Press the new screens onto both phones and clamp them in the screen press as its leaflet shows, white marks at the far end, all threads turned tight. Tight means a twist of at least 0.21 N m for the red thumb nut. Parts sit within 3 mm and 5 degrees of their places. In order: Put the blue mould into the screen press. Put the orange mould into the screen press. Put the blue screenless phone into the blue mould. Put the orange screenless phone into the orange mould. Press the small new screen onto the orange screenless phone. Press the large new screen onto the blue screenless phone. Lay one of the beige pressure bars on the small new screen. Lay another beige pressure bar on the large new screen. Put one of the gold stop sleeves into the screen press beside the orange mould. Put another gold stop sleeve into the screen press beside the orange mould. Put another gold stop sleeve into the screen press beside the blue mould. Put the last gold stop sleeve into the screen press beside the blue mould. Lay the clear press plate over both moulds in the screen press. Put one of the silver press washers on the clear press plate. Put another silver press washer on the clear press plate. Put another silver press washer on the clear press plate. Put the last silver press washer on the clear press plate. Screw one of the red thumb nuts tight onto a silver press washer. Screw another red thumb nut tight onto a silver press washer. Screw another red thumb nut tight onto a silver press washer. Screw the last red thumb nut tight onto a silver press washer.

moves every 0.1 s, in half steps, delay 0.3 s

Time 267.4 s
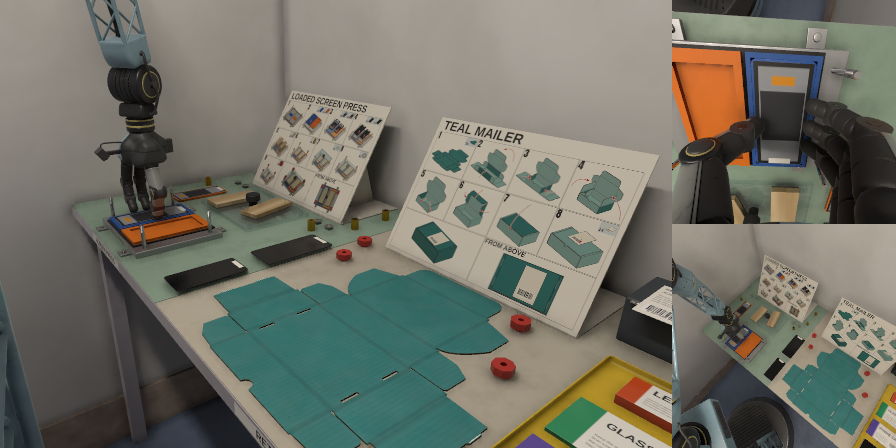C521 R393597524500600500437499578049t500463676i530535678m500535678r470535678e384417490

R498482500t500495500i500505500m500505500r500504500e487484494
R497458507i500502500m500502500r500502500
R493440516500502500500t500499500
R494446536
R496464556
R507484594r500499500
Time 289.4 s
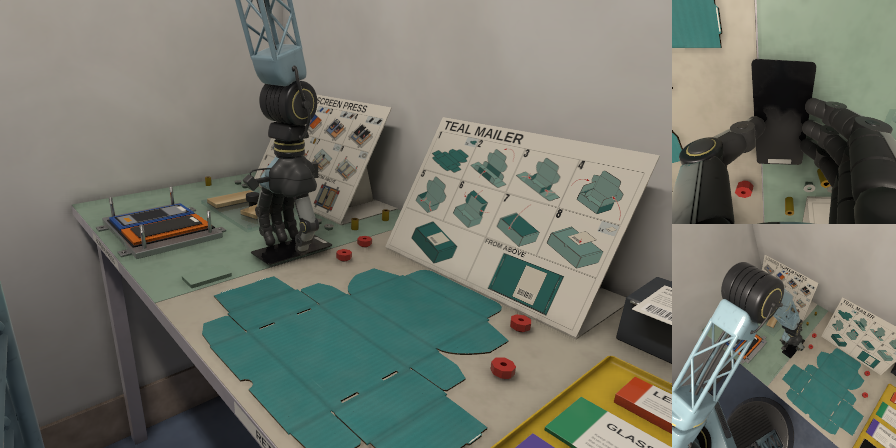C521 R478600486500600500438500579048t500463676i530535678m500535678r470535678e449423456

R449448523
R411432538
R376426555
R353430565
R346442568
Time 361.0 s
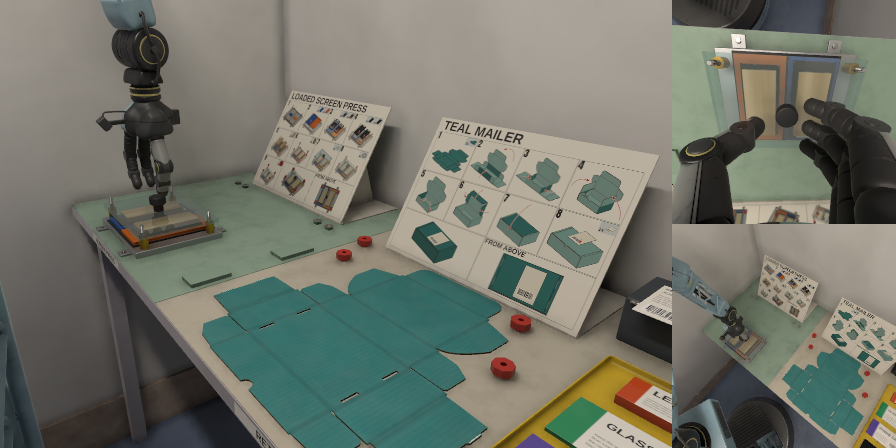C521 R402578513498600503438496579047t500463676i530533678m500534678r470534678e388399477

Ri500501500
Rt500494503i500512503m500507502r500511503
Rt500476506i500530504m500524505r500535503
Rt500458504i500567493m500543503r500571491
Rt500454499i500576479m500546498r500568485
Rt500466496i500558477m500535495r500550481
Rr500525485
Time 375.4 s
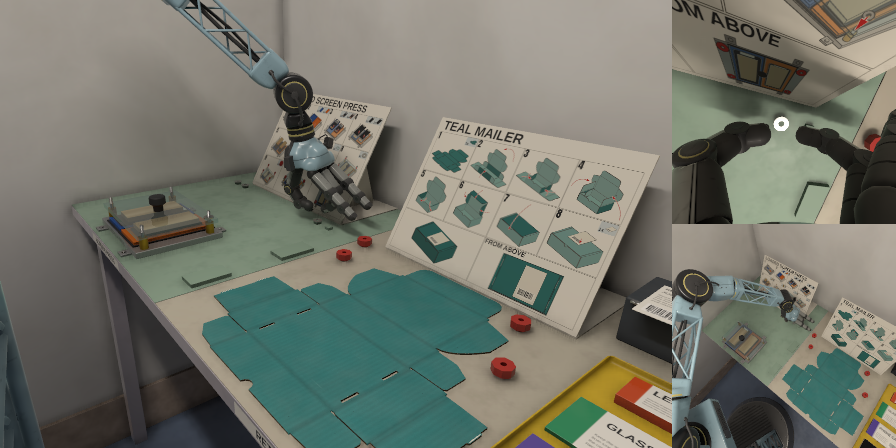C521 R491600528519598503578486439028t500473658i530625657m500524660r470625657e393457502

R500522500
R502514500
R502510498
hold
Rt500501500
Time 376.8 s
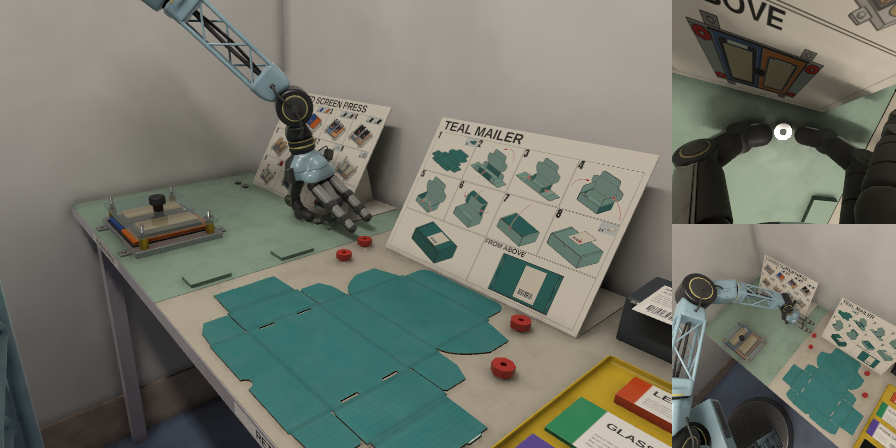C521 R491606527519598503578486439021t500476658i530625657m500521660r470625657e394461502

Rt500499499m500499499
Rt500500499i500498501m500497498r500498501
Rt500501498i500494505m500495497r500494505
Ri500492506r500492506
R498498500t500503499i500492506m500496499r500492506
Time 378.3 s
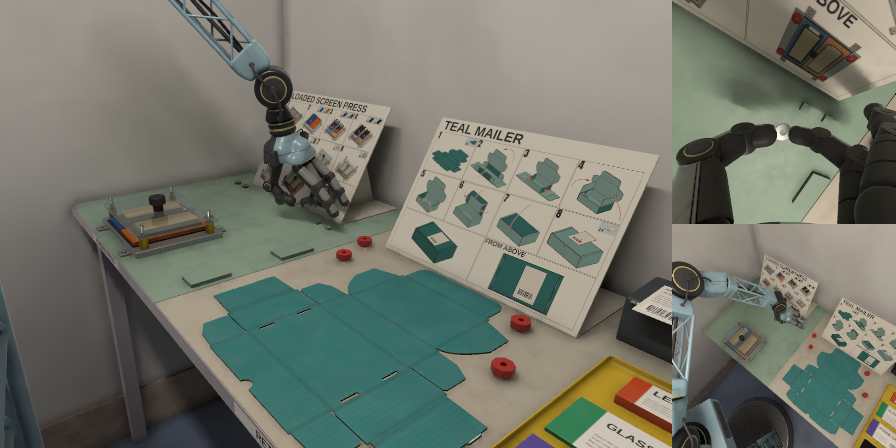C521 R473592527517598508594486469012t500480657i530603672m500515660r470604672e385436498

R339478496492422501500e454428468
R339490496492422501500e461442473
R341496496494424501500e467452475
R341498496494424499500
R339502496494424499500
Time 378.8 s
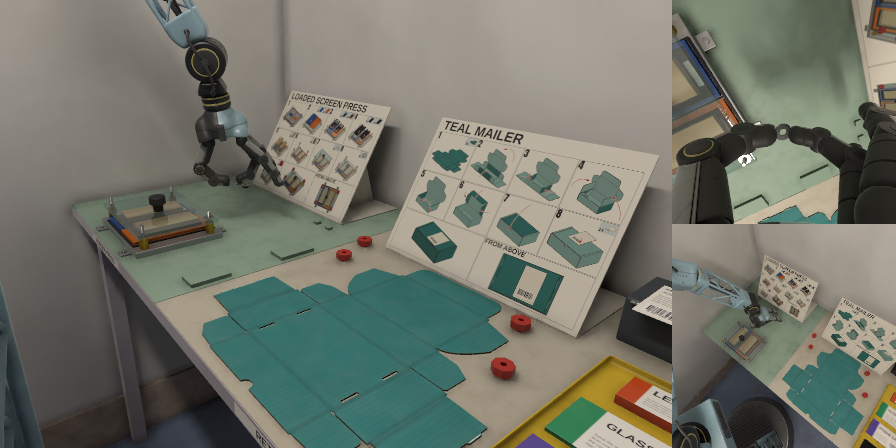C521 R434582526510599512593487534012t500480657i530600673m500515660r470600673e375413489

R339502496494424499500
R345500495496424499500
R355500495495428497500
R382502497497438496500
R414508499498454498500
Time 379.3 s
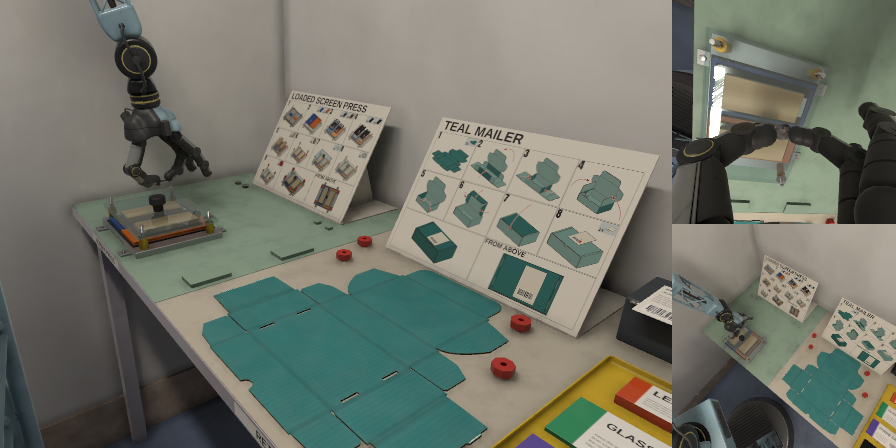C521 R390582525504599511545488588012t500480657i530600673m500515660r470600673e364405484

R455516500498474500500
R482518501498490502500
R496510501500498502500
hold
hold
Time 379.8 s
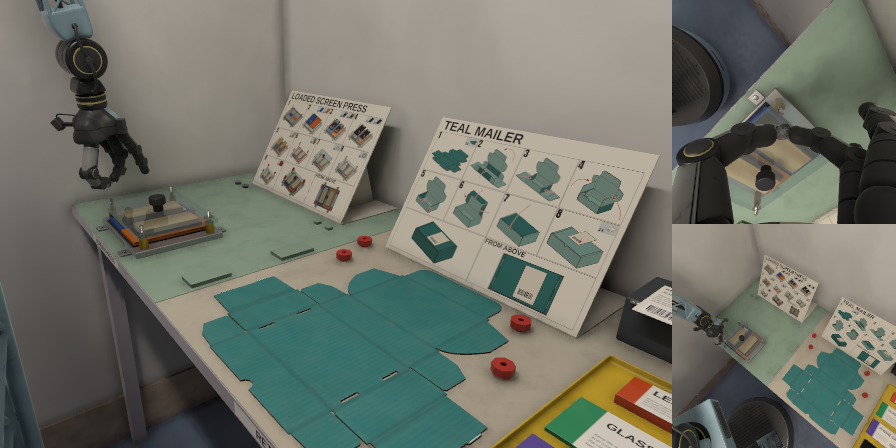C521 R371584525502599510512490599012t500480657i530600673m500515660r470600673e356406485

hold
R496504501505500503500t500502500m500494497
R496504501507500505500
R500504498509500506500
R498502498510500508500
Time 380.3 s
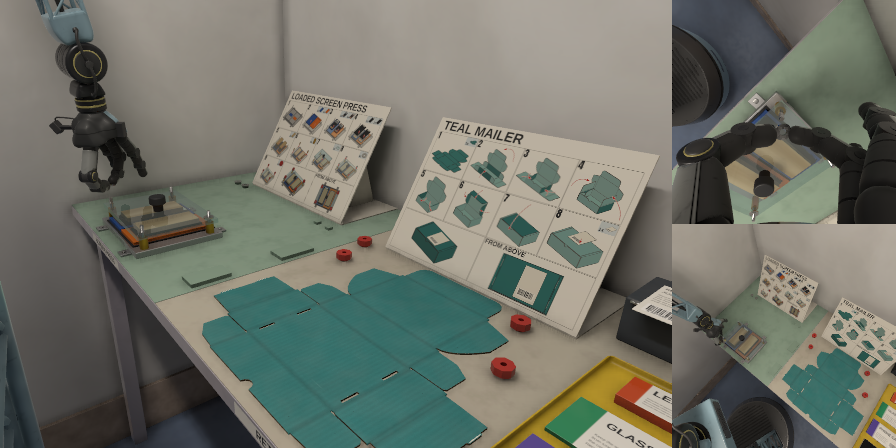C521 R370585525501599511511489599012t500480657i530600673m500515660r470600673e360406485

R496502501509500506500
R498506502507500505500
R498516500t500504498
R500524500
R502524500
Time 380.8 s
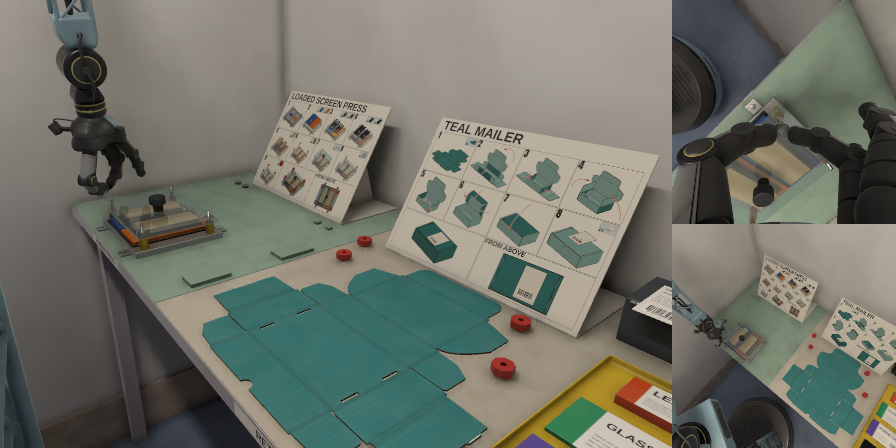C521 R370586525496598518512482598011t500479658i530600673m500513659r470600673e381406484

R502520502
R502514500e515516505
R504510501e515512503
R504510499e513510504
R502510500e509510504
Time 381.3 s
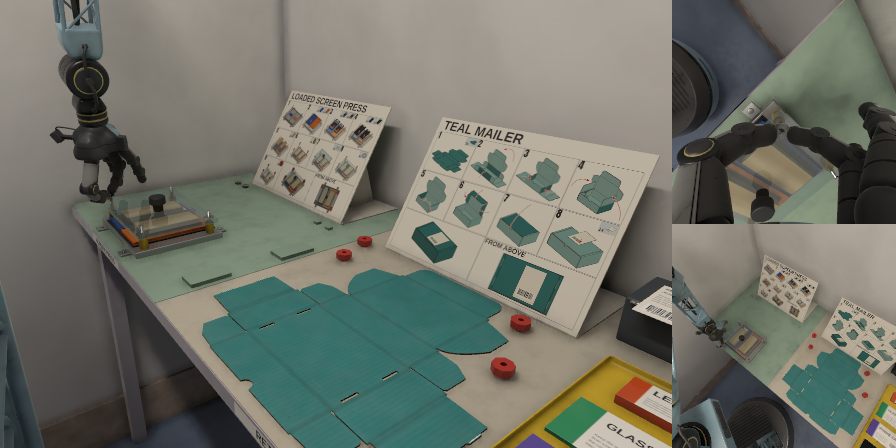C521 R369591525495598519512482598011t500480658i530600673m500514659r470600673e386411486

R500510498e507510505
R500510498e507510505
R500508498e507510503
R500504500e506506501
Re504502499
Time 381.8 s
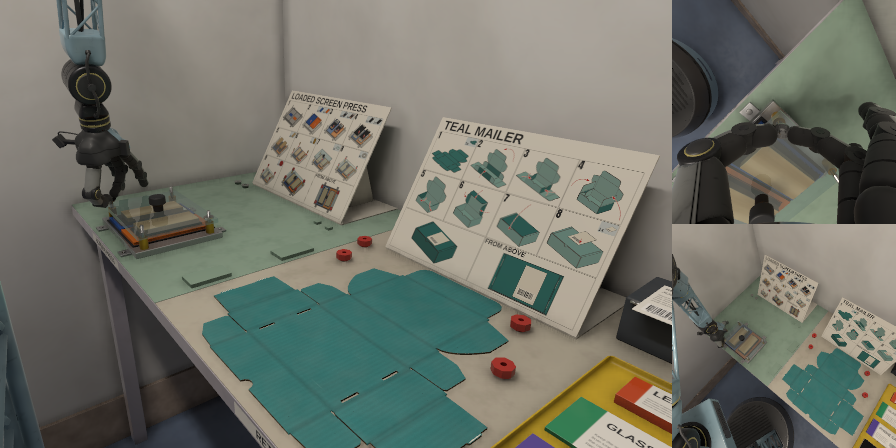C521 R370593525495598519512482598011t500480658i530600673m500514660r470600673e388414487

hold
hold
Rt500502499m500496498
Rt500501500m500498500
Rt500499500m500501500
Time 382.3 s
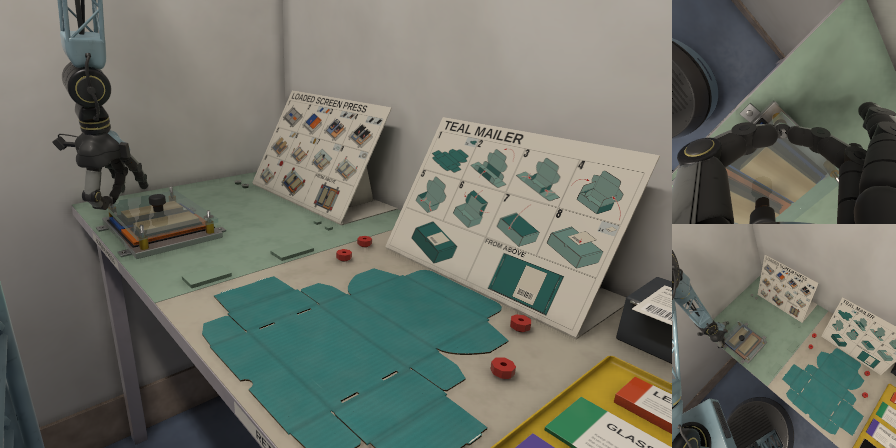C521 R370594525495598519512482598011t500480657i530600673m500514660r470600673e388414487

hold
hold
Rt500498500m500502500
Rt500496500m500503500
Rt500492501i500506497m500507500r500506497
Rt500490501i500515491m500508500r500515491
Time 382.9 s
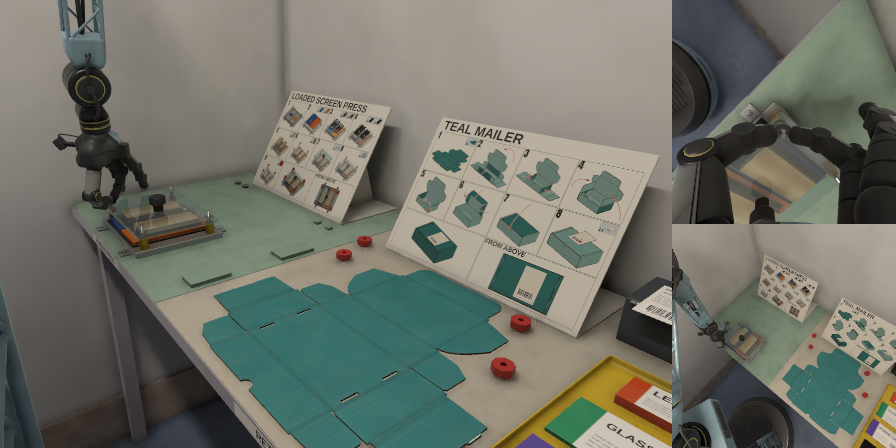C521 R370594525495598519512482598012t500480657i530600673m500516660r470600673e388414487

Rt500490502i500519488r500519488
Rt500492502i500517489r500517489
hold
Ri500506495r500506495
R500496500i500503497r500503497
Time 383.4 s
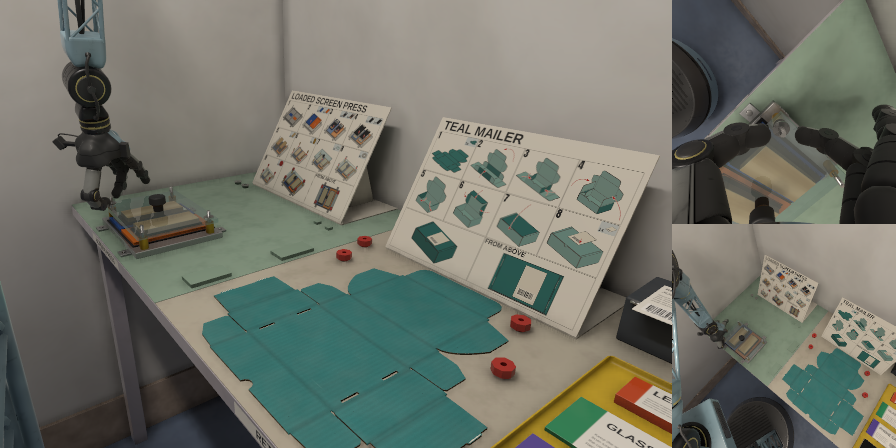C521 R370594525495598519512482598029t500471657i530618663m500524660r470618663e388414487

R503486504
R518468519t500499501
R538450540t500504500i500501499r500501499
R564454574t500505499
R587472600t500505499
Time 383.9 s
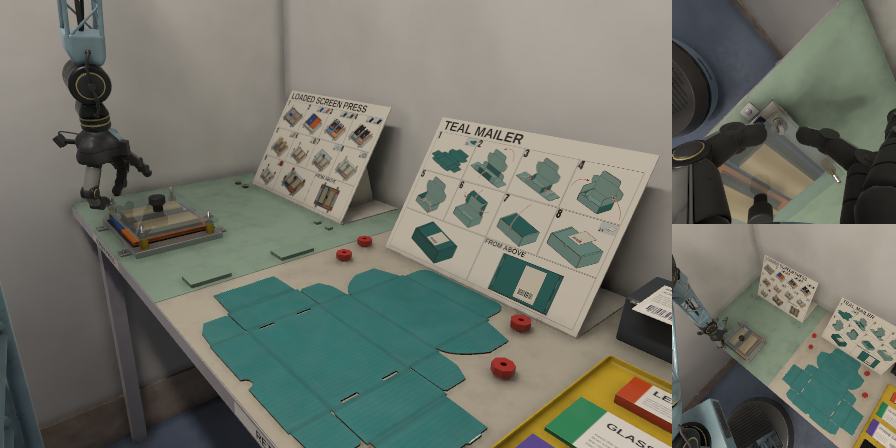C521 R371591527495598519512482598033t500468659i530624657m500524660r470624657e386411486

R605490619e450534529
R612496624e468554536
R610498625e491566538
R612500624
R612500624
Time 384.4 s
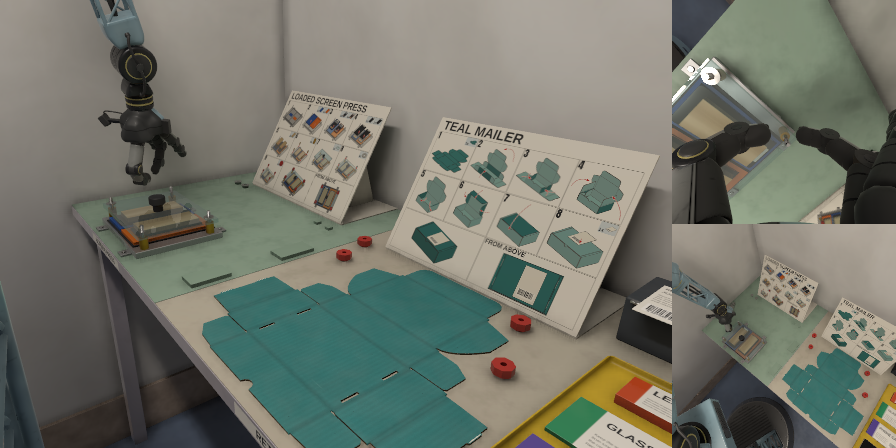C521 R396584554495598518512483598028t500473658i530624657m500524660r470624657e374414490

R609502621
R597508609502498498500
R584518595500494498500
R574526584499490496500
R559538569497480494500
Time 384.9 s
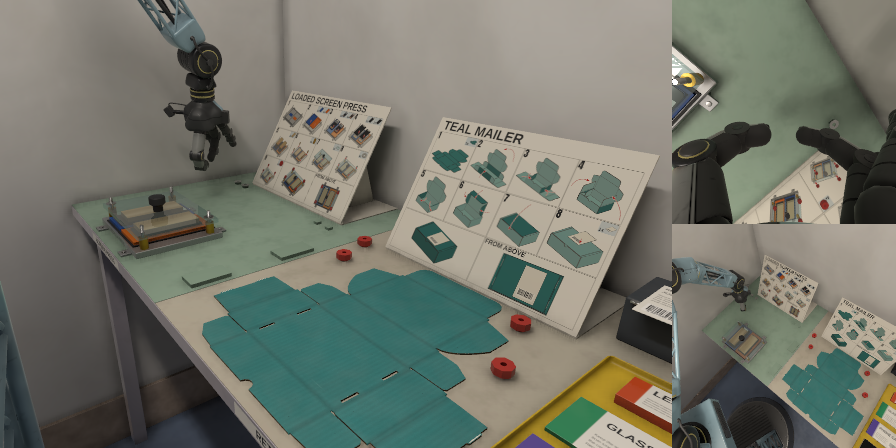C521 R422585584495598517511484598028t500473658i530624657m500524660r470624657e380436499

R546552551492468491500e549614512
R531558537490466490500e538614507
R520548523495476493500e525584504
R508530511499488496500e509546503
R502512502
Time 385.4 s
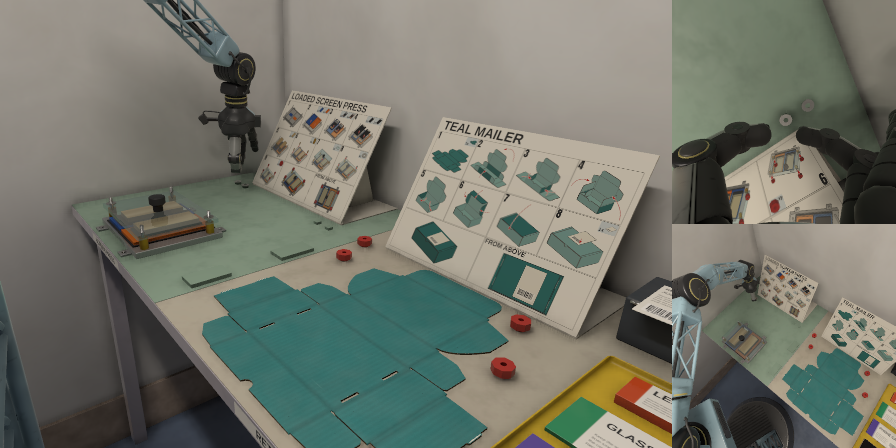C521 R434595597498600509491491599028t500473658i530624657m500524660r470624657e391465503

R500504500
hold
hold
R500500500
R500508500
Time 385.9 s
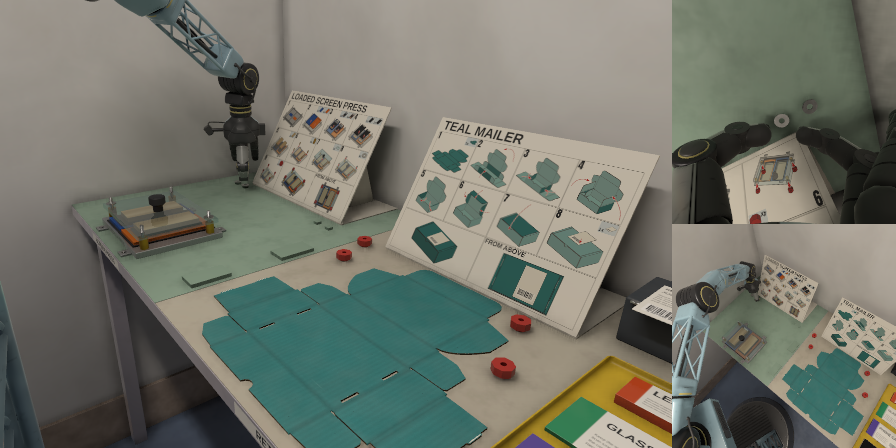C521 R435599599499600509485491599028t500473658i530624657m500524660r470625657e392471503

R502516500
R502524500
R502526500
R500524500
R500518500
R498516500
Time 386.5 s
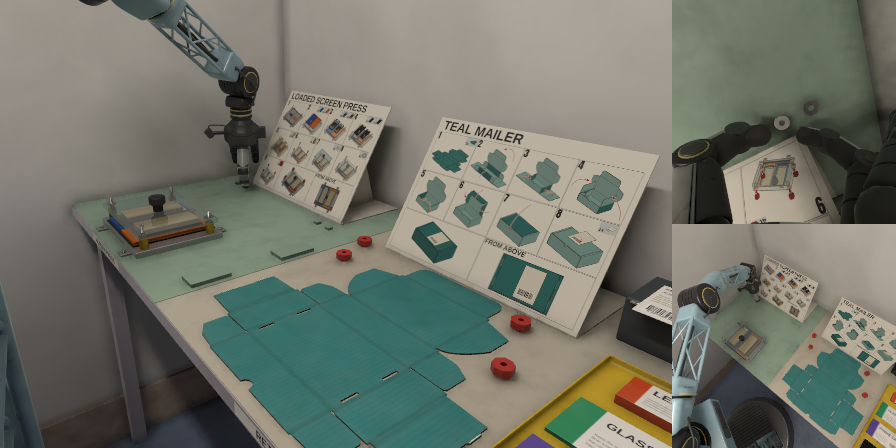C521 R435602599499600509486491599028t500473658i530624657m500524660r470625657e392475503

R498512500
hold
hold
hold
hold
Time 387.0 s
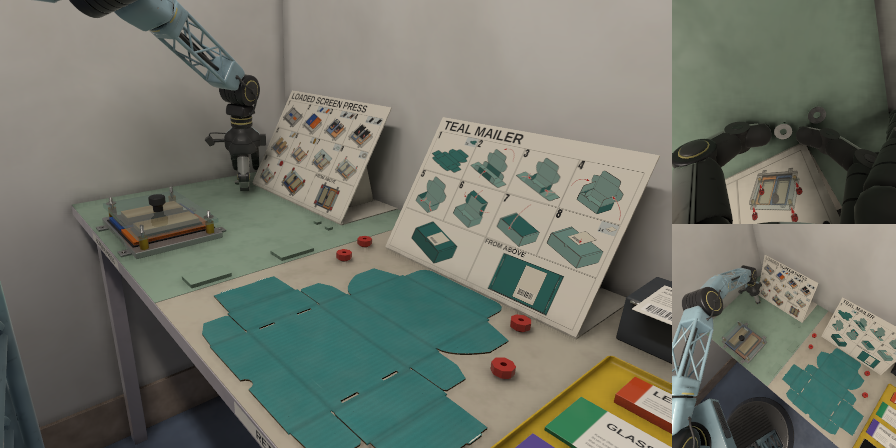C521 R435607599499600509486491599028t500473658i530624657m500524660r470625657e393478503

Rm500498500
Rt500504500m500495500
Rt500507500
Rt500506500m500495500
Rm500495500
Rt500503500m500495500
Rt500503500
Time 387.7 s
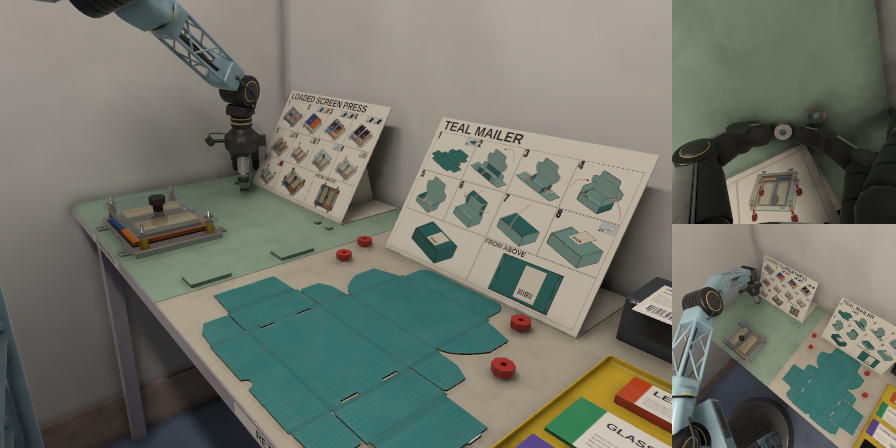C521 R435606599499600509486491599018t500478658i530624657m500520660r470625657e393478503

Rt500500499i500499501m500498499r500499501
Rt500501498i500494505m500496497r500494505
Ri500493506r500493506
Rt500503498i500492506m500495498r500492506
R500498500t500503499i500492506r500492506
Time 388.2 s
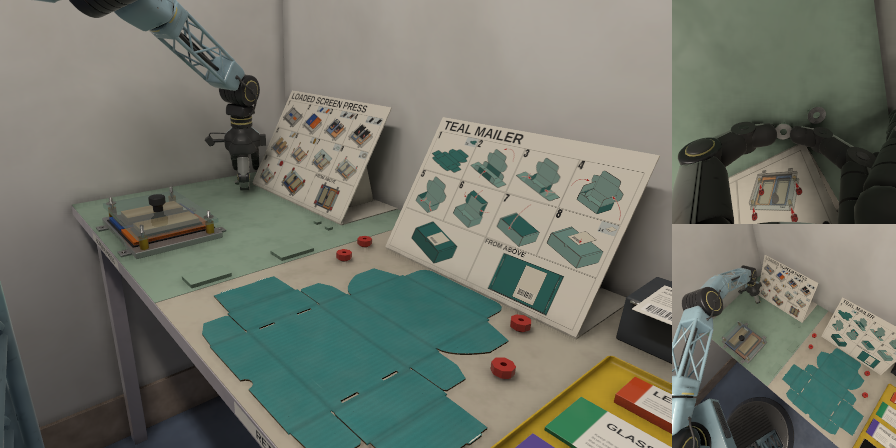C521 R435606599499600509486491599014t500479658i530624657m500517660r470624657e393478503

R500492498500498500500i500492506r500492506
R492478489500490500500i500492505r500492505
R484462477500480500500i500492505m500496499r500492505
R468452457500466500500i500492505r500492505e474402501
R457450441500456500500i500493504r500493504e473386495
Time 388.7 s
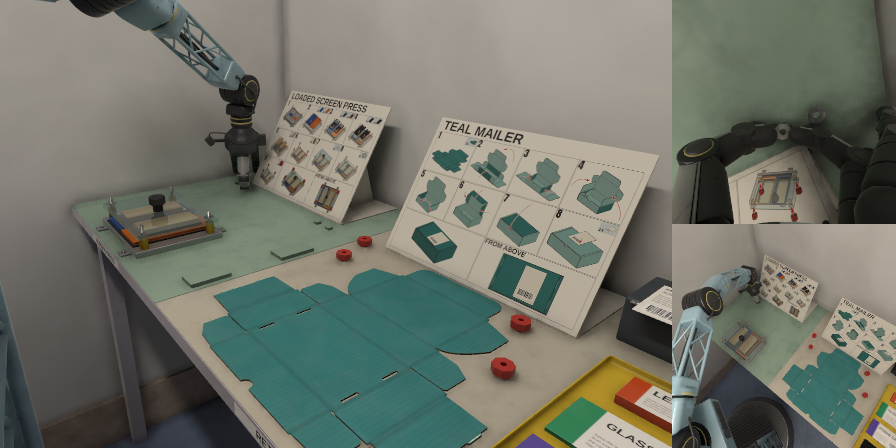C521 R435605599499600509484491598011t500480657i530612667m500515659r470612666e392475503

R449450430500448500500t500503499i500494504m500496498r500494504e481378485
R442450417500442500500e490378477
R435452408498436500500
R425456398498430500500
R416464385498420500500
